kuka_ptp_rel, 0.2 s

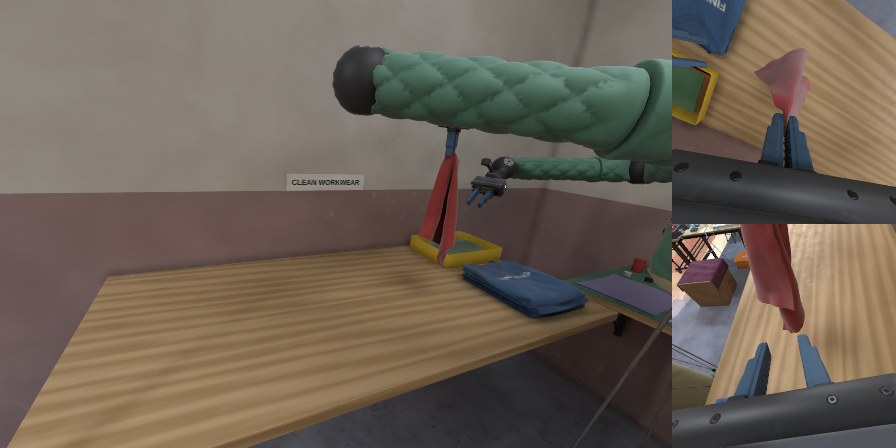R joints 78 43 -88 109 121 -48 -56, 685 23 334, -20 79 -58, 97 24 0, 32. L joints 97 51 -83 118 100 -99 -96, 665 199 505, 0 0 -100, -27 96 0, 4. Torso joints 833. Base. Camera -80 924 531, 87 -40 -28, -40 -91 7

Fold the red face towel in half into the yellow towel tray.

R: PTP_REL {A1 -0.41, A2 -1.33, A3 0.42, A4 -0.87, A5 0.83, A6 -0.21, A7 -0.78}
R: GRIP(31.6)
L: PTP_REL {A1 -0.38, A2 -0.06, A3 0.57, A4 0.20, A5 0.08, A6 0.13, A7 -5.20}
L: GRIP(2.1)
